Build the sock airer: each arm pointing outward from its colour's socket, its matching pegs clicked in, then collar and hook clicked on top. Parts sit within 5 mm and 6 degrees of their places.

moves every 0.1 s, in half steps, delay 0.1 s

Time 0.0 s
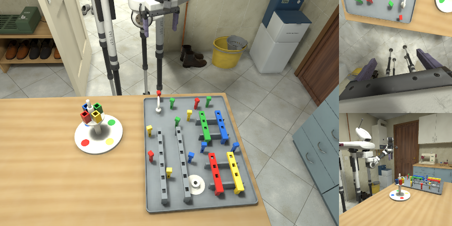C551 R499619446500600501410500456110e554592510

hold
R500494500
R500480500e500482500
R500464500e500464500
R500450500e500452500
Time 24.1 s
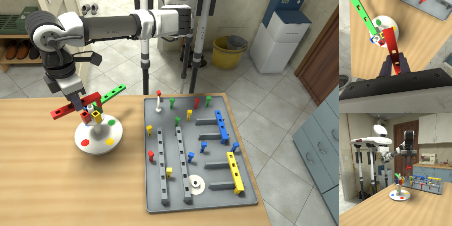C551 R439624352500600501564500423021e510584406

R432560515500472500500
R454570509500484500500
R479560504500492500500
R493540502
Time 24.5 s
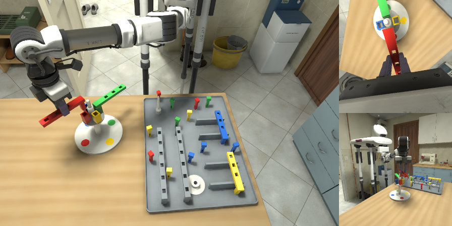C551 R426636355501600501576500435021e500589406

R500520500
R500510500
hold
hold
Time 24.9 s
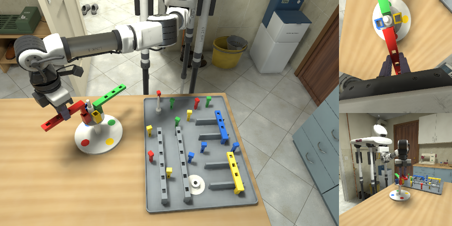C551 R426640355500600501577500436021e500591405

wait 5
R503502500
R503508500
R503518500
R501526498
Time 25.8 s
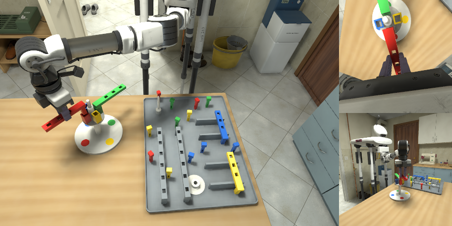C551 R426641355501600501576500436021e501592405

R501520498
hold
hold
hold
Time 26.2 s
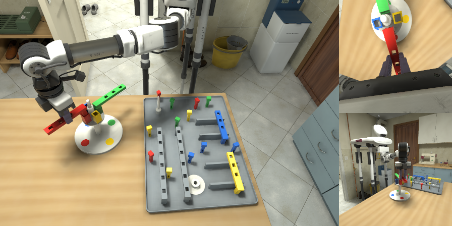C551 R426645355500600501577500436021e502593404

R500516500
R502532501
R502536501
R502528501e504504498
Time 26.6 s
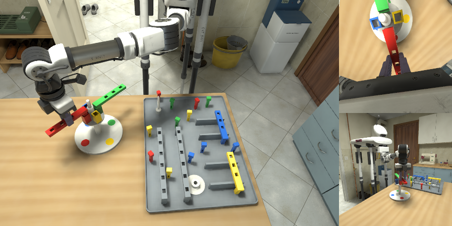C551 R426649355500600500577500436021e502595403

R502516501
hold
hold
R502504501500500500512
hold
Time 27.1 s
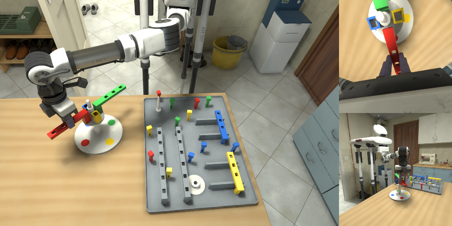C551 R426651355500600500577500436021e503595403

hold
hold
hold
hold
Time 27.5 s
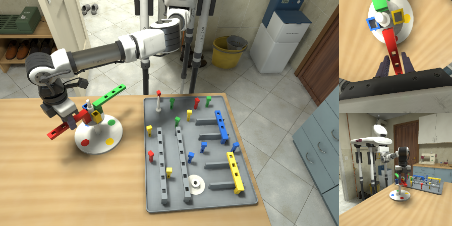C551 R427652355500600500577500436033e503595403

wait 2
R500488500
R501474498
R512460497
R528458494
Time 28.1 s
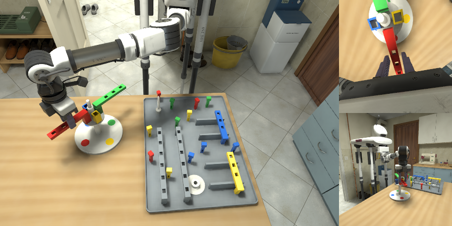C551 R427649355500600500577500436033e503594403

R560468489500496500500
R589482484500492500500
R606498480500488500500
R610508481500484500500
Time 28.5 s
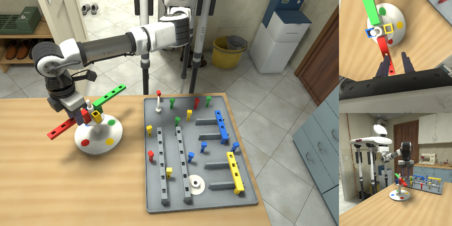C551 R438643353500600500578500438033e513590404

R610512481501482498500
R610512481501482498500
R609512479500480500500
R610514481500480500500e582518512
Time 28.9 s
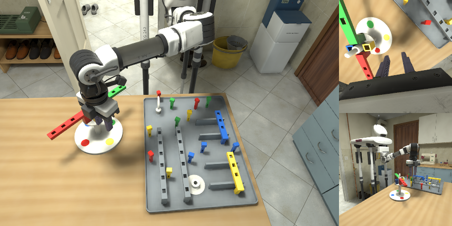C551 R460645349500600500585500448033e531588405

R610514481500480500500e578520514
R612514479500482500500e573516517
R610512481500482500500
R610514481501480498500
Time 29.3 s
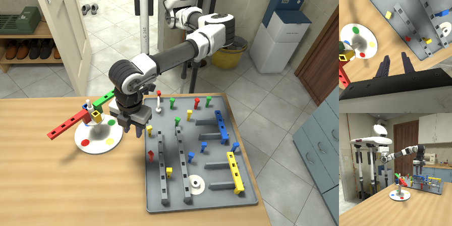C551 R483647345500600500592500460033e548591408

R610512481501480498500
R612512479500480500500
R610512481500482500500
R610514481500482500500
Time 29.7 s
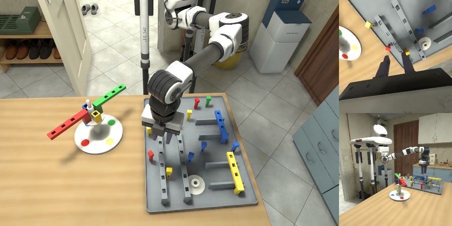C551 R506650341500600501596500473033e560593413

R610514481500480500500
R612514479500480500500
R610512481500480500500
R610514481498482499500
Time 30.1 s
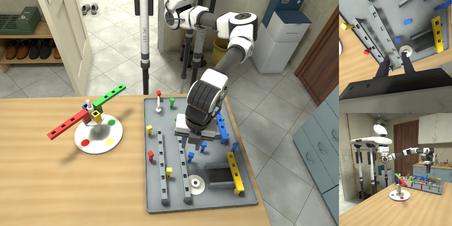C551 R529653337499600501599501487033e569595418

R609516479498482499500
R607522481501482498500
R603534483501482498500
R598548483500486500500
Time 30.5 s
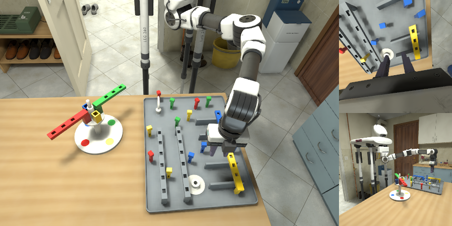C551 R552656333500600500600500500033e573598420

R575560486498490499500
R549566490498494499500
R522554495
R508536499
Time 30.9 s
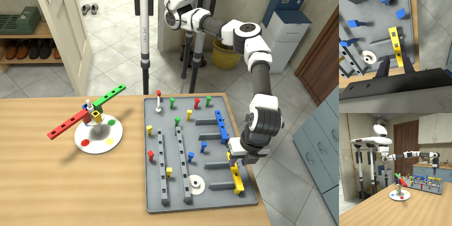C551 R568668330500600500600500508033e575606420

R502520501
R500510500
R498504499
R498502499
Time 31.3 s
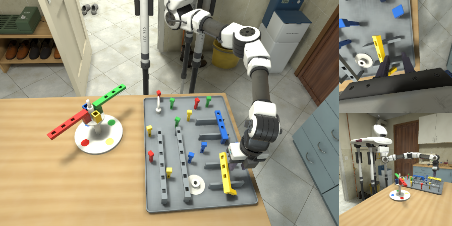C551 R569673330500600500600500508033e576608420

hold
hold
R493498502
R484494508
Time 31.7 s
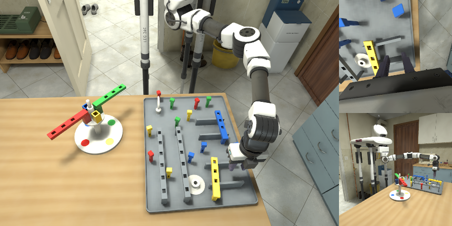C551 R569673330500600500600500508033e576608420

R469486516504500498500
R456478523507500495500
R443476529508500493500
R438478533511500493500
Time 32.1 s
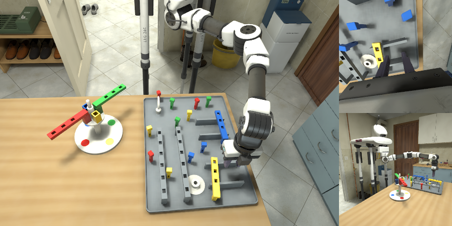C551 R563671333502600502600498508033e576606420

R449494528509500495500
R463510521505502497500
R482520513
R495520506502500501500
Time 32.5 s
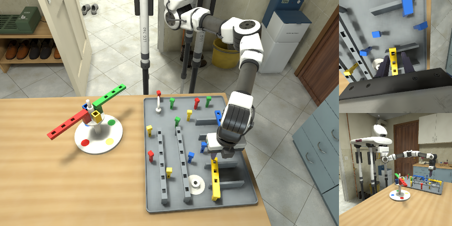C551 R552669338506600508600493507033e575602420

R500516503
R500510500
R500504500
hold
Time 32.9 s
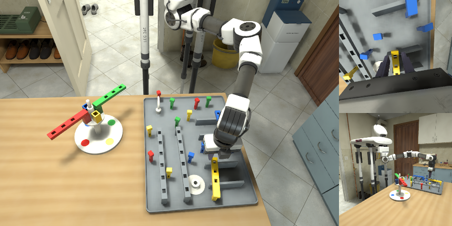C551 R552673339506600508600494507033e575604420

hold
R500504500498504499500
R500506500497506498500
R499510502494512498500
R499512502493516499500
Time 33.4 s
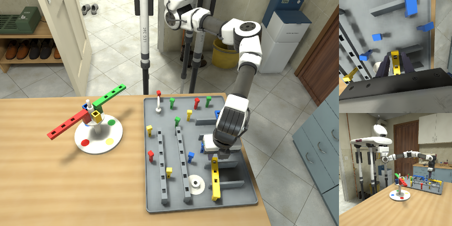C551 R552673339507600507600493505033e576604421

R499514504493518499500
R500516503493516499500
R500520500
R501522498
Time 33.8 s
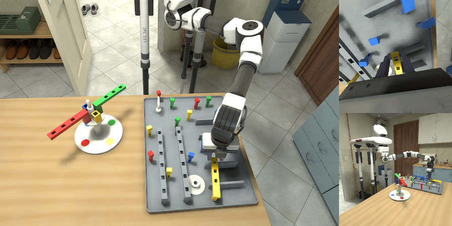C551 R552676340508600501600492494033e579604423

R503516500
hold
hold
R499500502499500502467
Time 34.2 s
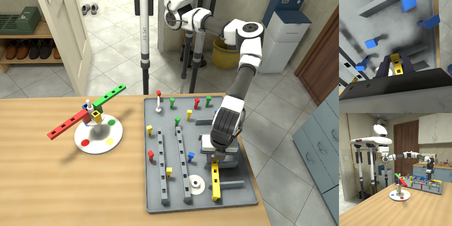C551 R552679340508600501599492493033e579606423

hold
R500500500500500500500
hold
hold
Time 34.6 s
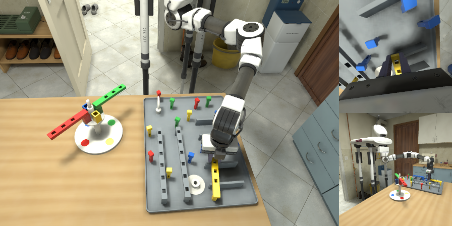C551 R552679340507600500599493493021e579606423

hold
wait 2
R498488499
R497472500
R494442501
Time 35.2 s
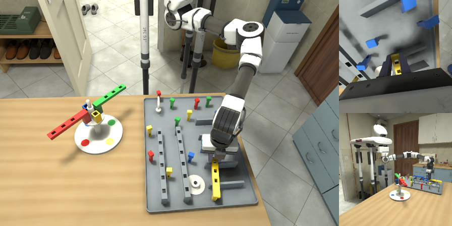C551 R552678340507600500599493493021e579605423

R492418501500498500500
R483398502500494500500
R476390504500490500500
R467386507500486500500
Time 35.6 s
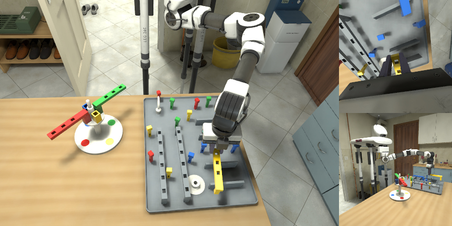C551 R549661340507600500600493496021e578598424

R460390509499482502500
R452394513500480503500
R443398513500478503500e470460496
R436402516500478500500e469472491
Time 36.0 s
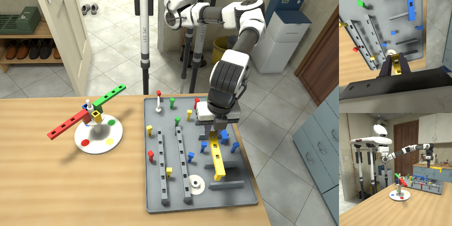C551 R540638342506600501599494509021e573587425

R431408516500478500500
R424414518500478503500
R417418521500478503500
R413424523499478502500e454472487
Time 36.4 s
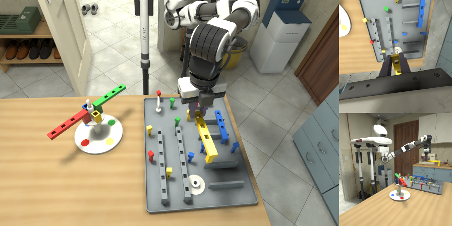C551 R525619346505600502597495525021e565579423

R409430524499478502500e454484481
R406438525499478502500
R402442527500480500500
R398444526500480500500
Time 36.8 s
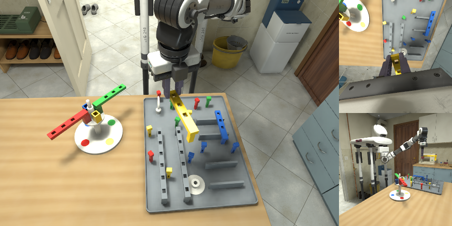C551 R506605351504600501592496540021e556574420

R396448527500478503500
R395454526500478503500e434488483
R393460528499478502500e431498478
R391468528499478502500e427502480
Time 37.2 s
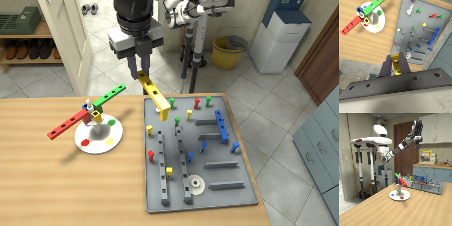C551 R485594356503600502585497553021e542569418

R389478529499478502500e424502486
R389496529499478502500e428502488
R391518528499480502500
R404548523499480502500
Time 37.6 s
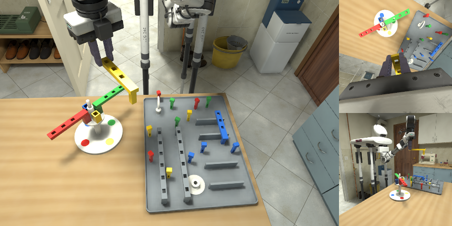C551 R462591362502600501575498566021e526570414

R421574522499480502500
R448596514499484502500
R467608509499488502500
R485614503
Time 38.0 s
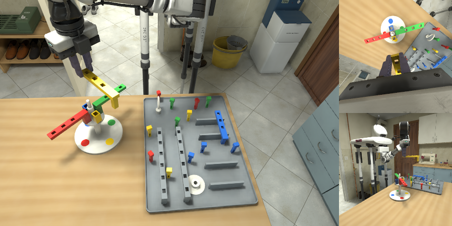C551 R447607366501600501566499575021e520574411

R493614502
R500606500
R500594500
R501568498500498500500
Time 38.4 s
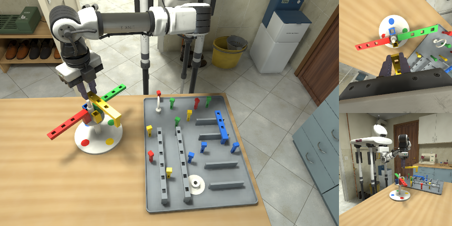C551 R446630367501600500565499576021e525582407

R500542500
R500520500
R502510501
hold
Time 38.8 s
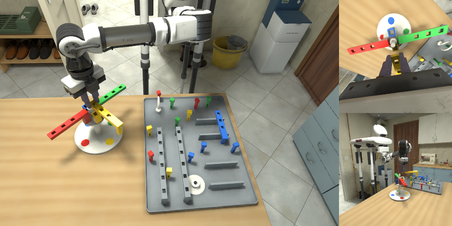C551 R446639367501600501564499577021e527586405

R500500500
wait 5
R499502502501500498500
R499504502
R498506503502500497500
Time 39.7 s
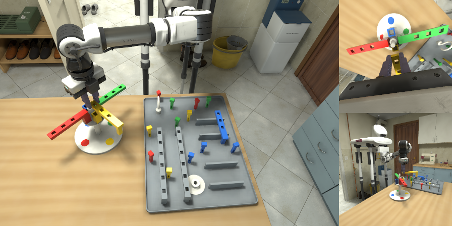C551 R446639367501600501564499577021e527587405

R498508503505500497500
R498508503505500497500
R499508502502500497500
R499516502501500498500
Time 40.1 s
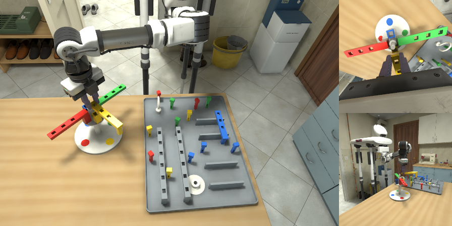C551 R445641368503600504564495577021e525588405

R499524502
R500520500
hold
R500500500
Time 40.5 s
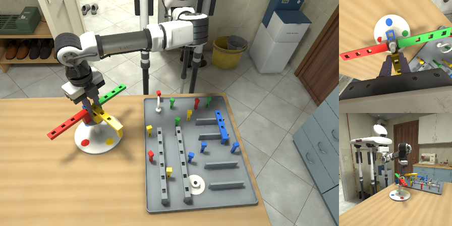C551 R445644368504600505564494577021e525589404

hold
R500502500
R500516500
R500530500
R500536500
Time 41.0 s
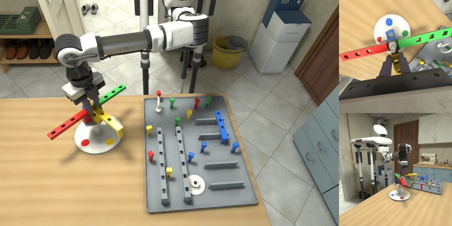C551 R445646368504600504564494577021e525590404

R500530500
R502516501
hold
R501504498
